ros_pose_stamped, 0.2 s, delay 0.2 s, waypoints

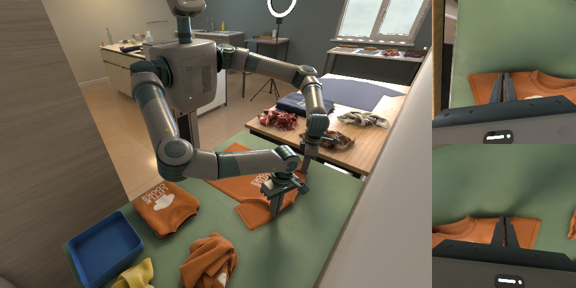R 662 -127 37, 1 0 -100, -35 -94 0, 5. L 645 166 37, 0 0 -100, 42 -91 0, 5. Base. Camera 852 -615 699, -59 57 -57, 72 70 -4
right_pose: {position: {x: 0.6617, y: -0.1271, z: 0.0370}, orientation: {x: 0.984, y: -0.176, z: 0.003, w: 0.000}}
right_gripper: {position: 0.0051}
left_pose: {position: {x: 0.6454, y: 0.1656, z: 0.0372}, orientation: {x: 0.977, y: 0.214, z: 0.000, w: 0.001}}
left_gripper: {position: 0.0052}
base: {forward: 0.0000, left: 0.0000, turn_left: 0.000}

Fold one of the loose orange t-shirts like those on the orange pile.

right_pose: {position: {x: 0.6618, y: -0.1259, z: 0.1107}, orientation: {x: 0.984, y: -0.179, z: 0.003, w: 0.002}}
right_gripper: {position: 0.0002}
left_pose: {position: {x: 0.6471, y: 0.1588, z: 0.1106}, orientation: {x: 0.983, y: 0.184, z: 0.021, w: 0.004}}
left_gripper: {position: 0.0002}
base: {forward: 0.0000, left: -0.0001, turn_left: 0.000}
